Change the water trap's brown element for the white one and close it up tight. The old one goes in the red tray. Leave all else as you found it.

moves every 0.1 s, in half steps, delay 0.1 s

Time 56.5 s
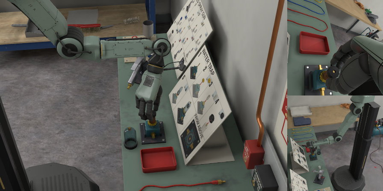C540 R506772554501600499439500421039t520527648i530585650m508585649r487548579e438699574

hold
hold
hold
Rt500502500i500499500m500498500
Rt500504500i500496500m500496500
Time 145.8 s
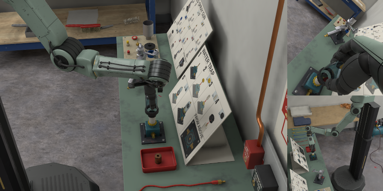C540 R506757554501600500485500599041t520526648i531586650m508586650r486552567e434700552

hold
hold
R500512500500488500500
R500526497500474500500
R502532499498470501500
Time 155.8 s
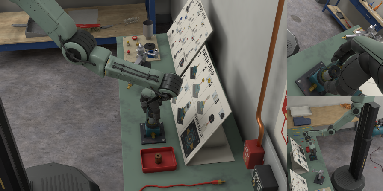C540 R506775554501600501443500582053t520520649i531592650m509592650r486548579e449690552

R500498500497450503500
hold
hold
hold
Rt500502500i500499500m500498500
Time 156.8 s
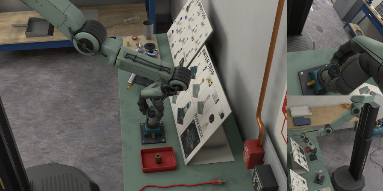C540 R506774554500600500427500568044t520523649i531587650m509586650r486548579e454685554

R500500500500538500500t501512498i499496499m499496498r500501498
R500500500500568500500t502520496i499493498m499493497r500500496
R499500498500582500500t502521495i499492498m500492497
R497500500500584500500t502521495i499490498m500490497r500500497
R498500501500586500500t502520496r500500497
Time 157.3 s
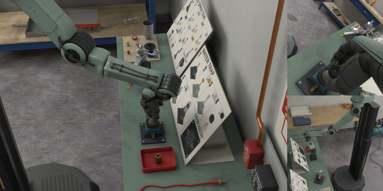C540 R506775554499600500479500598041t519526648i531586649m508586649r486548575e439697552

R498500501502586499500r500501497
R497500500500586497500r500501497
R498500501499584498500r500501497
R498500501500582500500
R498500501500582497500r500501497
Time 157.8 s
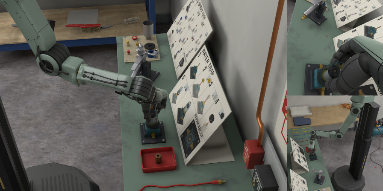C540 R506775554499600500556500583041t519525648i531586649m508586649r486550570e414709558

R498500501499576498500
R498498501499570498500
R498500501499566498500r500501499
R498500501499560498500
R498498501499556498500
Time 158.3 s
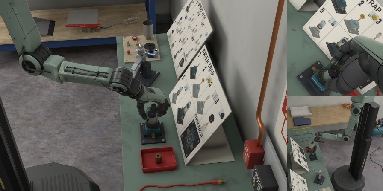C540 R506775554500600501595500530041t519526648i531586650m508586649r486551568e397714566

R500498500499554498500
R500500500499552498500
R498500501497550500500
R498498501498550501500
R500500500498550501500
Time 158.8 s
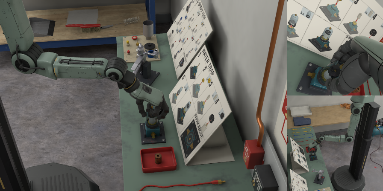C540 R506775554500600501598500481041t519526648i531586650m508586650r486551568e391715569

R500500500497550500500
R498498501497550500500
R500500500500550500500
R500500500500554500500
R500498500498556501500
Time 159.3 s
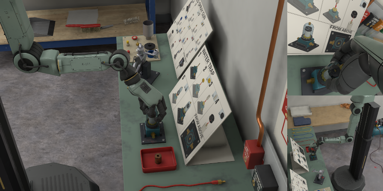C540 R506775554501600501577500436041t520526648i531586650m508586650r486551568e393714570

R500500500498560501500
R500500500500564500500
R500500500501570502500
R500500500500578503500
R500500500500582503500
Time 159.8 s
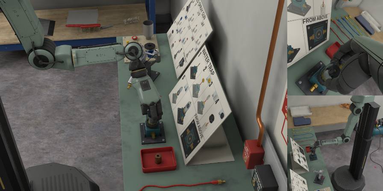C540 R506775554501600500522500403041t520526649i531586650m508585649r486551568e409712573

R500500500500584503500
R500500500501584502500
R500500500501584502500
R500500500501586502500
R500500500501586502500
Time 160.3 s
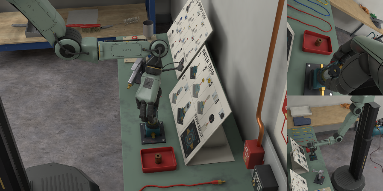C540 R506775554501600500445500417041t520526649i531586650m508585649r486551568e435701575

R499498498501576502500
R499498498501544502500
R499498498501514502500
hold
hold
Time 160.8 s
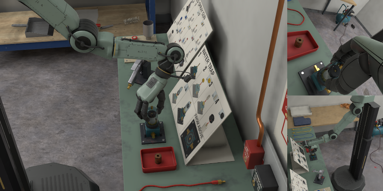C540 R506775554500600500418500442041t520525649i531586650m508585649r486551568e446694572

Rt501514497i499493499m500494499
Rt500504500i500498500m500498500
R500500500501498502500t500499500i500501500m500501500
hold
R500500500500498500500i500501500m500501500
R500502500500492500500t500500499i500501500m500501500
R500502500500462500500t500497500i500503500m500504500
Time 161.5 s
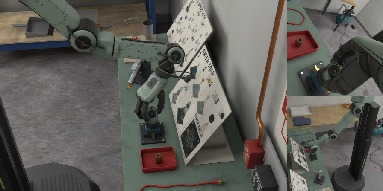C540 R506775554499600500420500441045t520523649i531587650m508587650r486551568e445694573

R500500500502430499500t499496500i500505500m500505500r500499504
R497500503500418497500t499497500i500503500m500504500r500499506
R496500501499414498500i500502500r500499506
R498500501499414498500r500499506
R502500499499416498500t500501500r500499505
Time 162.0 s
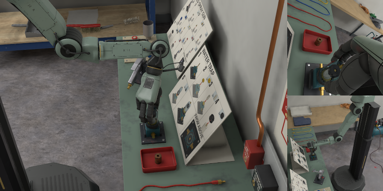C540 R506775554499600501475500403053t520519648i531592650m508592650r486550574e422707575

R502500499499416498500r500499504
R500500500500418497500r500499503
R498500501500422497500
R498500501500426497500
R500500500500432497500
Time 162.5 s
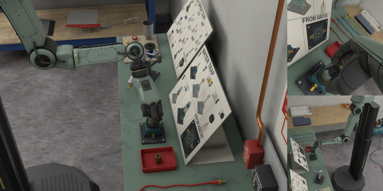C540 R506775554499600500549501413053t520520648i531592650m508592650r486548580e400713571

R500500500500438497500
R500498500500442497500
R500498500500444497500
R500500500502448499500
R500500500502450499500
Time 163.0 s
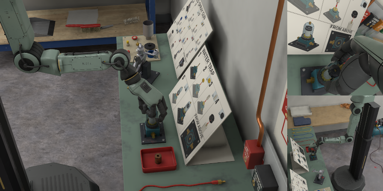C540 R506775554499600500589500454053t520520648i531592650m508592650r486548580e391714569

R500500500502450499500
R500500500502450499500
R502500499502450499500
R502500499500452500500
R500498500500450500500
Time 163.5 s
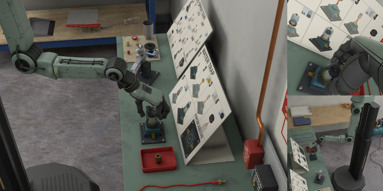C540 R506775554500600500600500500053t520520648i531592650m508592650r486548580e392714568

R500498500500446500500
R500500500500446500500
R500500500501442502500
R500500500501436502500
R502500499501432502500
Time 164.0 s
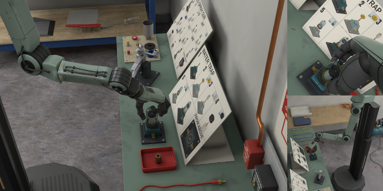C540 R506775554500600499586500551053t520520648i531592650m508592650r486548580e403713563

R502500499501426502500
R502500499501422502500
R500500500501418502500
R500500500500416503500
R500498500500416503500
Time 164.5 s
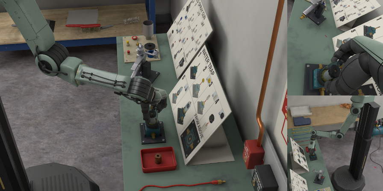C540 R506775554501600500529499596053t520520648i531592650m508592650r486548580e425705554

R500498500500414503500
R500498500498414501500
R500498500498414501500
R498498501497414503500
R498498501497422503500
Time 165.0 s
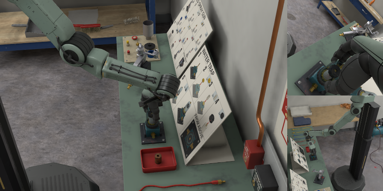C540 R506775554501600501449500586053t520520648i531592650m508592650r486548580e449689552

R498498501498452504500
hold
R499498498498498501500
hold
Rt500501500i500498500m500498500
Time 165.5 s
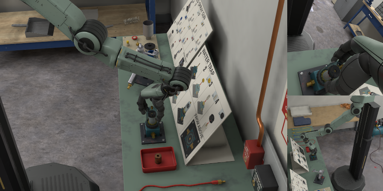C540 R506775554500600501426499568053t520520648i531592650m508592650r486548580e455684554

Rt500505500i500495500m500495500
Rm500495500
Rt500504500i500495500m500495500
R500500500499502498500t500498500i500495500m500495500
Rt500506499i499498500m500497499r500500499
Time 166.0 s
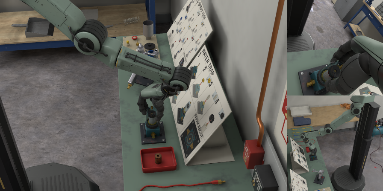C540 R506775554500600500427500568044t520523649i531586650m508587650r486548580e454685554

R500500500500508500500t501515498i499495499m500494498r500500496
R502500499500538500500t501522496i499493498m500492497
R500500500500568500500t501520496r500500496
R499500498500582500500t501521496i499489498m500489497r500500497
R497500500502586499500r500500497
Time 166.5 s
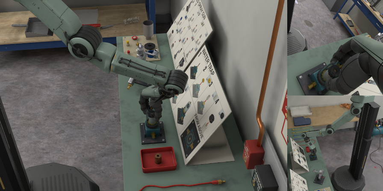C540 R506775554500600499449500586041t520526648i531586650m508586650r486548576e448690552

R498500501502586499500r500501497
R500502500502584499500t503520496r500501497
R500502500500586500500
R500502500499586498500t503519496i498491498m499490497r500501497
R499502498500584497500r500501497
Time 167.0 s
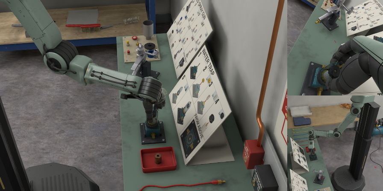C540 R506775554499600500535500594040t519526649i531585650m508586650r486549571e419708556

R499502498500580497500t503518496i499492498
R500502500499576498500i499491498r500502498
R500500500499572498500t503519496
R500500500499566498500
R500500500499560498500t502520496i499490498m500489497
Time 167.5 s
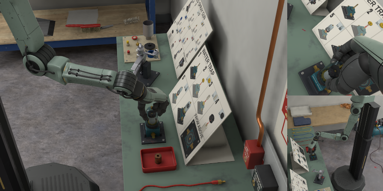C540 R506775554499600500589500546040t520526649i531585650m508586650r486552567e400713565

R499500498499556498500
R500500500499554498500
R500500500499552498500
R499500498499550498500
R500500500500550500500
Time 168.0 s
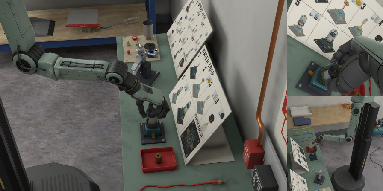C540 R506775554500600501600500495040t520526649i531585650m508586650r486552567e391714569

R500500500500550500500t502518496m500490497
R500500500498550501500i498491498
R500500500498550501500
R500500500500550500500m499491497
R500500500500554500500
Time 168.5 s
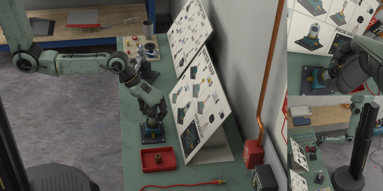C540 R506775554500600500586500449041t521526649i531585650m508585650r486552567e392714570

R500500500500556500500
R500502500500560500500
R500500500498566501500t501520496i499490498m500490497
R500500500498570501500
R500502500501576502500t501520495
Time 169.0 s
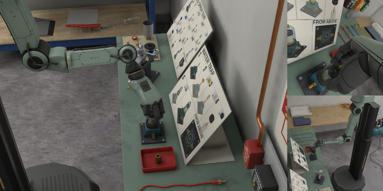C540 R506775554501600500544500410040t521526649i531585650m508585650r486552567e405713572

R499502498501582502500
R500500500500584503500
R500500500500584503500
R500500500501584502500
R500500500501586502500
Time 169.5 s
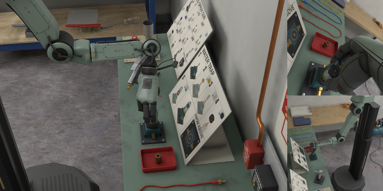C540 R506775554501600500467500406040t520525648i531585650m508585650r486552567e429704575

R500500500501586502500
R499500498501576502500
R499500498501544502500
R499500498501514502500
hold
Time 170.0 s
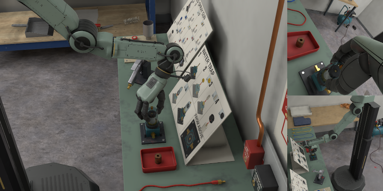C540 R506775554500600499419500442040t519525648i531585650m508585650r486552567e446694572

hold
Rt502515497i499493499m500493498
Rt500504500i500498500m500498500
R498500501500498500500t500499500i500501500m500501500
hold
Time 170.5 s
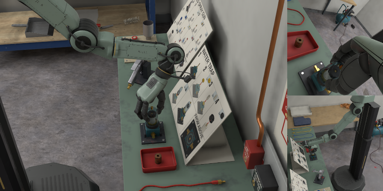C540 R506775554500600500419500442043t520523649i531585650m508586650r486552567e446694572

R500500500500498500500i500501500m500501500
R500500500500492500500t499500500i500501500m500501500
R500500500500462500500t499498500i500504500m500504500
R500500500502430499500t499495500i500506500m500506500r500498504
R498500501500416500500t500496500r500497507
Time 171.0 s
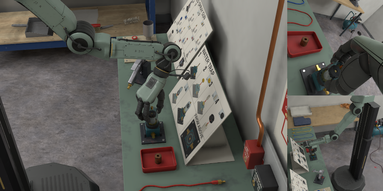C540 R506775553500600501439500421050t519520649i531590650m508590650r486552568e438700574

R498500501499414498500t500499500r500497509
R498500501499412498500t500501500r500499507
R500502500499412498500r500499505
R500500500499414498500r500500503
R500500500500416497500
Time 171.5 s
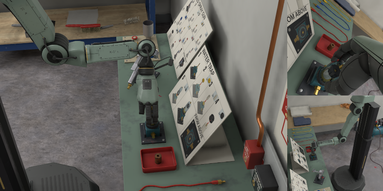C540 R506775554499600500516500401054t519520649i531592650m508592650r486548579e412711573

R500500500500420497500r500500501
R500500500500428497500
R500498500500432497500
R500498500500438497500
R502500499500444497500
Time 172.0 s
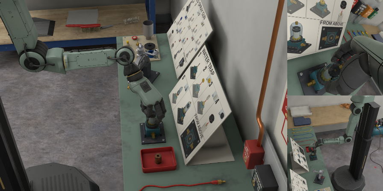C540 R506775554499600500575501434054t519520649i531592650m508592650r486548580e394714570

R502500499500448497500
R500500500502448499500
R500500500502448499500
R500500500502450499500
R500498500502452499500
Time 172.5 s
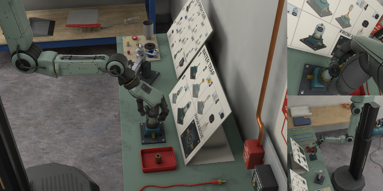C540 R506775554499600500598501478054t519520649i531592650m508592650r486548580e390715569

R502498499502452499500
R502500499500450500500
R500500500500450500500
R500500500500450500500
R500500500500444500500
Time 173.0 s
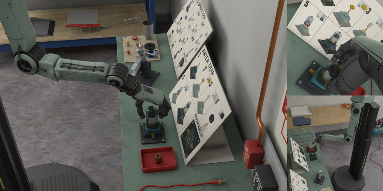C540 R506775554500600499597500526054t519520649i531592650m508592650r486548580e395714567

R502500499501440502500
R502500499501436502500
R500500500501430502500
R500500500501426502500
R500500497501422502500
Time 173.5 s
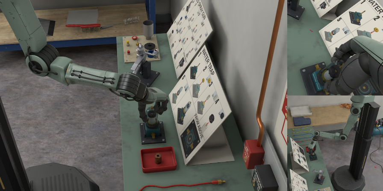C540 R506775554501600500562500579054t519520649i531592650m508593650r486548580e411710559

R499500498500418503500
R500500500500414503500
R501498502500410503500
R500498500500410503500
R500498500498410501500
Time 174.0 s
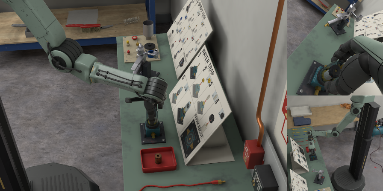C540 R506775554501600501484500599054t519520649i531592650m508593650r486548580e437698552

R500498500498410501500
R500498500498414501500
R498498501497444503500
hold
hold
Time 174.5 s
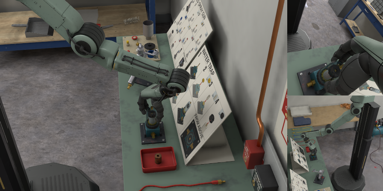C540 R506775554501600500431500573054t519520649i531592650m508593650r486548580e453686553

R499498498
hold
hold
Rt500503500i500496500m500496500
Rt500505500i500495500m500495500
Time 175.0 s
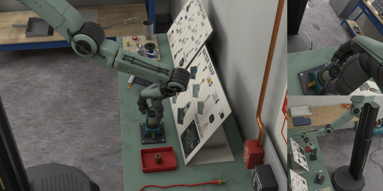C540 R506775554500600500431500573052t519520649i531591650m508592650r486548580e453686553

R500500500t500505500i500494500m500495500
R500500500500502500500t500505500i500494500m500495500
Rt500502500i499499500m500499500
R500500500500508500500t501509498i499497499m500496498r500500498
R501502502500540500500t501517496i499493498m500493497r500500496
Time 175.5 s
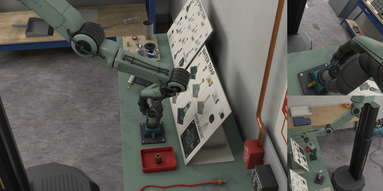C540 R506775554500600500434500575044t519524649i531586650m508587650r486548579e452687553

R500502500500572500500t502520496i499491498m500491497
R500500500502586499500t501520496i499489498m500490498r500500496
R500500500502590499500r500500497
R500500500502590499500m500490497r500500497
R500500500500590500500r500501497
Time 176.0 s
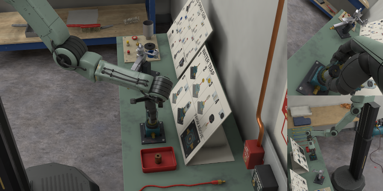C540 R506775554499600500506500600041t519525648i531585650m508586650r486548573e431702552

R500500500499588498500
R500500500500586497500t502520496r500501497
R500500500500582497500
R500500500499576498500r500501497
R500500500499570498500
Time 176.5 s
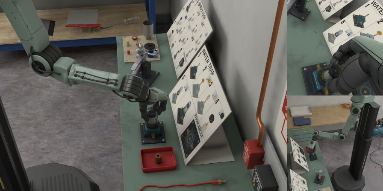C540 R506775554499600500576500565041t519525648i532585650m508586650r486550569e407712561

R500500500499564498500
R500500500499562498500m499490497r500501499
R500500500499558498500
R500500500499552498500
R500500500500550500500
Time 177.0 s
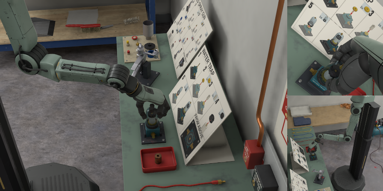C540 R506775554500600500599500513041t519525648i532585650m508586650r486551567e394714567

R500500500500550500500
R500500500500550500500
R500500500500548500500
R500500500500548500500
R500500500500548500500
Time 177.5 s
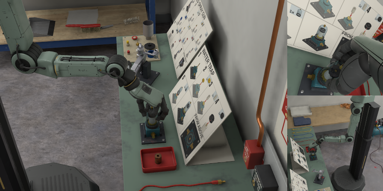C540 R506775554500600501594500466041t519525648i531585650m508586650r486551567e391715569

R500500500498550501500
R500500500498552501500
R500500500500554500500
R499500498500558500500
R499500498500562500500
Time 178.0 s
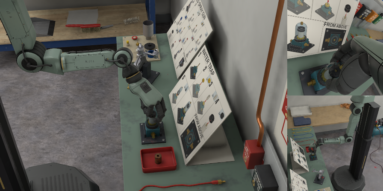C540 R506775554500600500565500424041t519525648i532585650m508586650r486551567e397714570

R500500500498566501500
R500500500500574503500
R500500500501580502500t503520496
R500500500501584502500
R500500500500586503500
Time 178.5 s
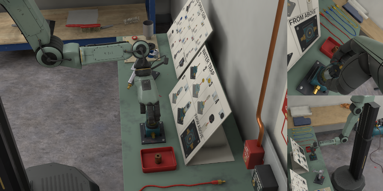C540 R506775554501600501498501400041t519525648i532585650m508586650r486551567e417709574

R500500500500586503500
R500500500500588503500
R497500500501586502500t508520496
R497500500501586502500
R498498501501562502500t515519496
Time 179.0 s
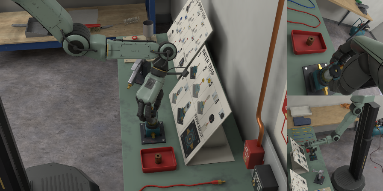C540 R506776554500600500426500433038t510527647i533584650m508584649r486551567e443696573

R503496497500526500500t517518497i497491498m500493498
Rt520517497
R500500500500500500500t519516498m500494499
Ri496491498
hold
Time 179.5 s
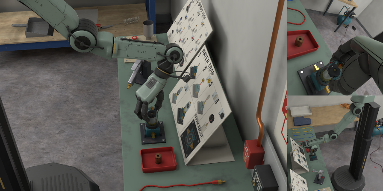C540 R505776554499600499420499439038t511527647i533584650m508583649r486551567e445694573

Rm499495498
hold
Rt514516498
Rt508507499i499495499m500498499
Rt499500500i501500500m501501501
R503500497500502500500t499499500
R503500497500500500500i500501500m500502500
